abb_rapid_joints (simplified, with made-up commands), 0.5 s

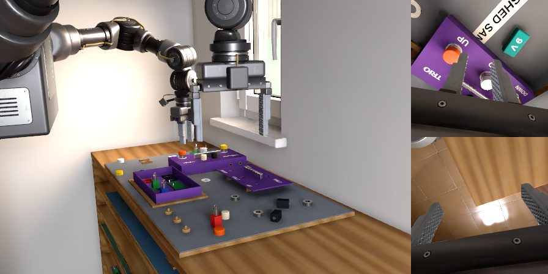R joints 132 50 -128 118 -75 21 -118, 449 -376 273, -1 0 -100, 100 0 -1, 110. L joints 100 43 -120 94 -67 6 88, 536 365 103, 0 0 -100, 79 62 0, 33. Torso joints 755. Base. Camera 209 -1072 420, 26 94 -21, 96 -27 -4
T_ROB_R: MoveAbsJ [131.9,50.2,-127.9,118.0,-75.0,21.0,-118.1], v10, fine, tool0;
T_ROB_R: g_MoveTo 110.0;
T_ROB_L: MoveAbsJ [99.9,43.0,-119.7,93.7,-66.7,6.0,88.2], v10, fine, tool0;
T_ROB_L: g_MoveTo 32.8;
Set_torso [755.5];
Set_base [0.0,0.0,0.0];

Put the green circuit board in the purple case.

T_ROB_R: MoveAbsJ [131.9,50.2,-128.0,118.0,-74.9,21.0,-118.1], v10, fine, tool0;
T_ROB_L: MoveAbsJ [96.5,42.3,-123.1,60.3,-66.7,18.1,70.9], v300, fine, tool0;
Set_base [0.1,0.0,0.0];
